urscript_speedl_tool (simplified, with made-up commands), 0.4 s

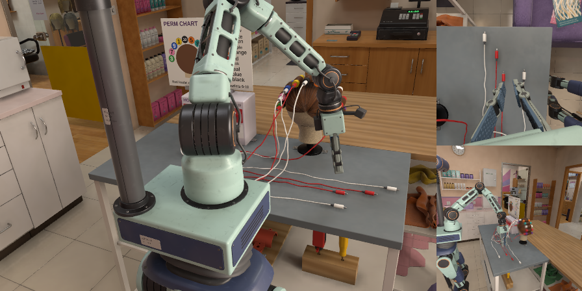R 323 579 1017, 16 99 -3, -17 0 -99, 22. Base. Camera 702, -3 43 90, 100 8 0

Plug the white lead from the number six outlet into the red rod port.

speedl(in_tool([-0.022, 0.100, 0.107, -0.11, 0.01, 0.62]), a=5)
rq_move(215)
set_base([0.000, 0.000, 0.000])
